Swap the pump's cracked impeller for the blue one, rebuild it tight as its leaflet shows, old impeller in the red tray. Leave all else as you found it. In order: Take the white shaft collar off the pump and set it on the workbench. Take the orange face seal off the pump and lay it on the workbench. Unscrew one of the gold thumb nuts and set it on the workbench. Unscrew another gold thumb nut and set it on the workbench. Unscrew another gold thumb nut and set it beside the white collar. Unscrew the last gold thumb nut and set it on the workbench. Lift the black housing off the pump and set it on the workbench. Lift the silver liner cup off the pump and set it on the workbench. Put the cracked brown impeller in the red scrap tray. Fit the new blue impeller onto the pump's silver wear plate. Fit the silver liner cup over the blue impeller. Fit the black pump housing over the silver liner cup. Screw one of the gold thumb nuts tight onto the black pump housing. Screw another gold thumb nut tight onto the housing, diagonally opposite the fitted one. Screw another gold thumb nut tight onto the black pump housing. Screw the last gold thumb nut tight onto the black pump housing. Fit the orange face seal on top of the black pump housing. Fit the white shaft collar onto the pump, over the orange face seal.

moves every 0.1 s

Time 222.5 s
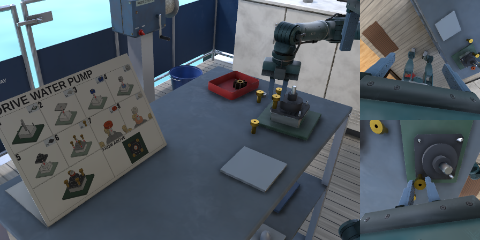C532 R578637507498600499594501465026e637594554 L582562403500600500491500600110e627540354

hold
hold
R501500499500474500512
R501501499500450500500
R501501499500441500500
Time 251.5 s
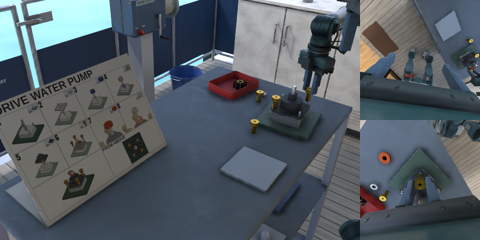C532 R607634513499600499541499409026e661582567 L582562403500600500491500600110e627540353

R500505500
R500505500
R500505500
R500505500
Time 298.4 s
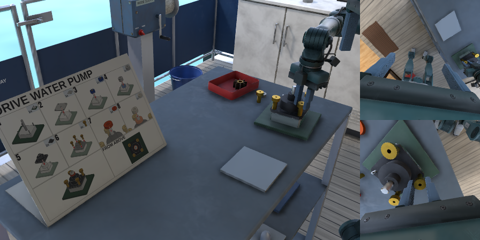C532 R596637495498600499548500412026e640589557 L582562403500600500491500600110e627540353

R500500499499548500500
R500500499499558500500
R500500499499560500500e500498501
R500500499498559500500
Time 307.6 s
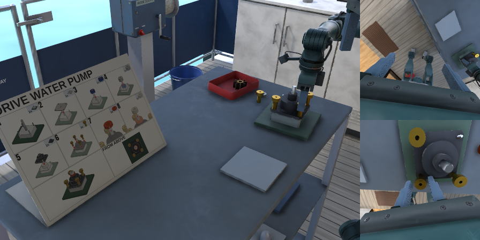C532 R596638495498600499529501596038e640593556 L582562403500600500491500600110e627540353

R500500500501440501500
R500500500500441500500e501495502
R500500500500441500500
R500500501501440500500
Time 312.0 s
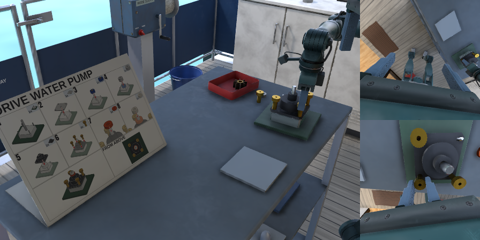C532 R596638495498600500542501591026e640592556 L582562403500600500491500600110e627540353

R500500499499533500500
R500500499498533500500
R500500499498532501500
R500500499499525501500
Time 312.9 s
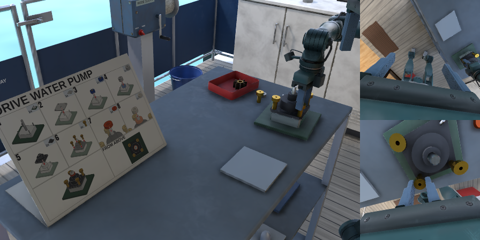C532 R596638495498600499570502571026e640593557 L582562403500600501491499600110e627540353

R499500500500499500512
hold
hold
hold
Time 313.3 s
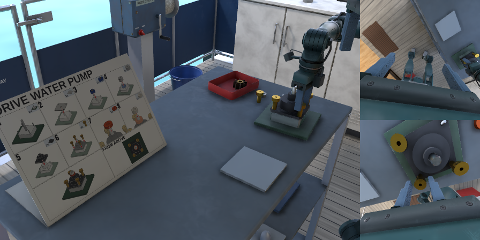C532 R596638495498600499570502572038e640593557 L582562403500600500491500600110e627540353

R501495501501499499500
R501482501501496499500
R497470506500488500500
R490464519500476500500
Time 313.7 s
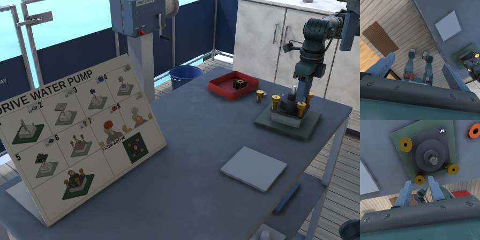C532 R595629497499600499559501580038e639591557 L582562403500600501491499600110e627540353

R483467535500467500500
R477478548500463500500
R473491557501463500500
R472501559501463500500
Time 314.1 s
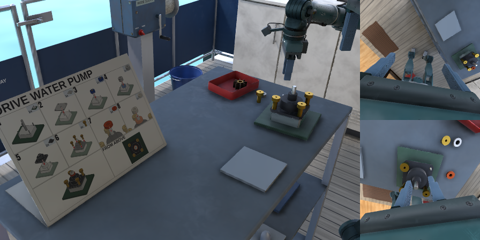C532 R585621519499600500509501600038e644586560 L582562403500600501491499600110e627540353

R472511559501462500500
R474524554501462500500
R478535546501463500500
R486544531501463500500
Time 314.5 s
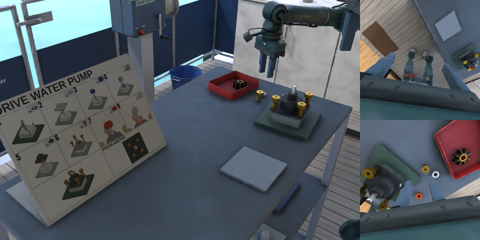C532 R574632540499600499455500589038e647587561 L582562403500600501491499600110e627540353

R493544516501467500500
R497535507501479500500
R499522502501490501500
R500510500500496501500
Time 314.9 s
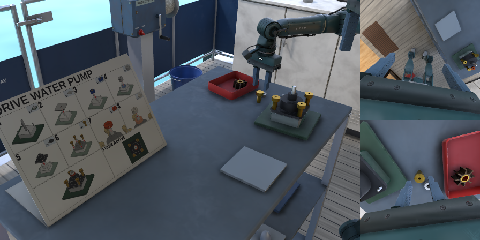C532 R573645543499600500432499574038e647590561 L582562403500600501491499600110e627540353

hold
hold
R499508499
R499516499
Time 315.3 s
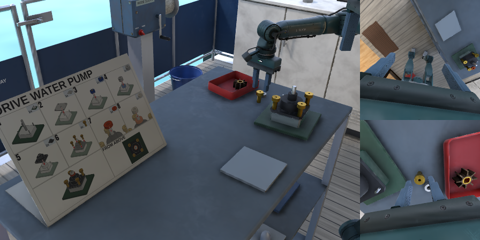C532 R573647543499600500432499573038e647591561 L582562403500600501491499600110e627540353

R500516499
R500511500
R500505500
hold
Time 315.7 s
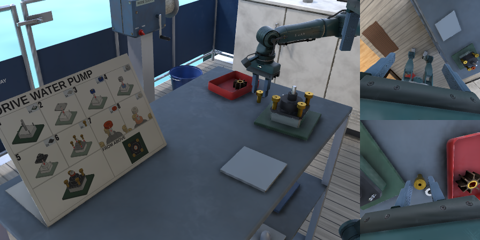C532 R573651543499600500432499573038e647592560 L582562403500600500491500600110e627540353

R500500500
R500500500500500500462
hold
hold
hold
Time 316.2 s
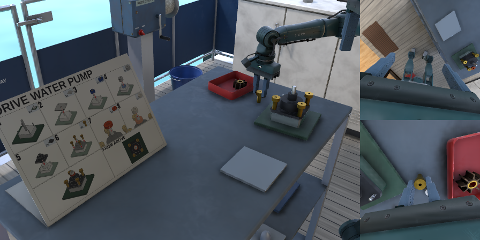C532 R573651543499600500432499573027e647592560 L582562403500600500491500600110e627540353

hold
hold
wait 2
R500488500500489500500
R500476499500476500500
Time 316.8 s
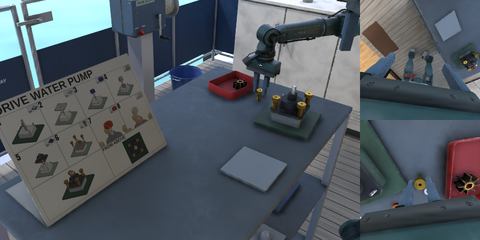C532 R573648543499600500424499565026e647592561 L582562403500600500491500600110e627540353

R501470498500463500500
R503471497500453499500
R504471496500449499500
R505471493500449500500e503488503
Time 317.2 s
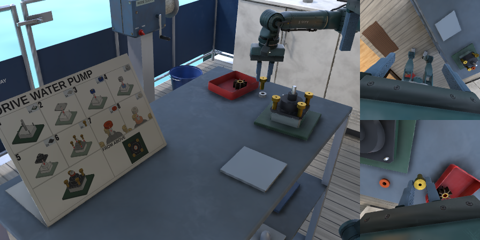C532 R574635541499600500400499501026e647588561 L582562403500600500491500600110e627540353

R509473490500449500500
R512476487500448499500
R514481483500448499500
R516486481499448500500
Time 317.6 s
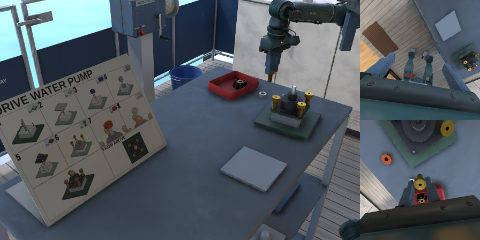C532 R580626535498600500428499430026e649584563 L582562403500600500491500600110e627540353

R519492479499449500500
R520497479500449500500
R518504480500448500500
R515511482500452499500
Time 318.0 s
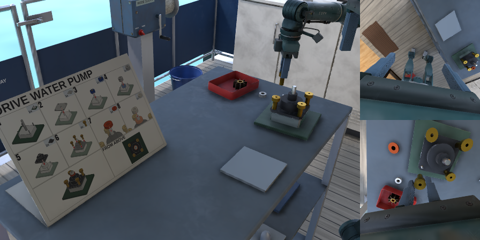C532 R588626526498600499497499400026e653583564 L582562403500600501491499600110e627540353

R509515490500469499500
R503516497500487500500
R500510500500496500500
R500504500500499500500
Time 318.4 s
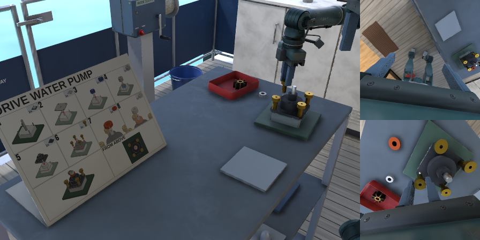C532 R589631524499600499518499402026e654584565 L582562403500600500491500600110e627540353

hold
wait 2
R501500500
R501502500
R500504500
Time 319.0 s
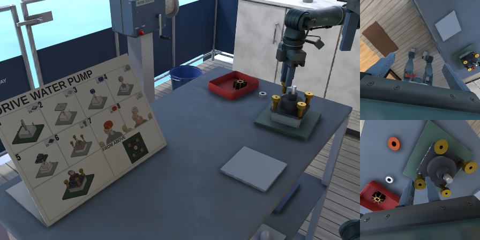C532 R590632524499600499518499402026e654584565 L582562403500600500491500600110e627540353

R500505500
R500505500
R500505500500500501500
R500505500
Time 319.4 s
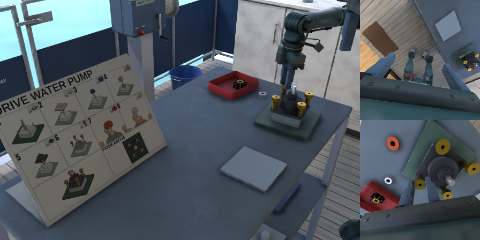C532 R590634524498600499518499402026e654585565 L582562403500600500491500600110e627540353

R500505500
R500505500
R500506500
R500506500
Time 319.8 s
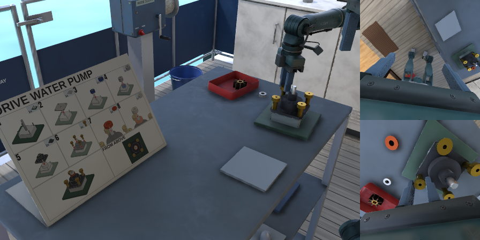C532 R589636524498600499517499402026e655585565 L582562403500600500491500600110e627540353

R501505500
R500500500
hold
hold
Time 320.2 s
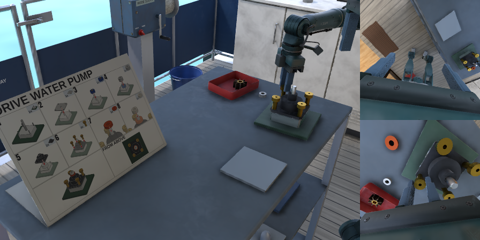C532 R589636524498600499517499402026e655585565 L582562403500600500491500600110e627540353

hold
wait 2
R501500500499525499500
R501500500499550499500
R501500500499559499500
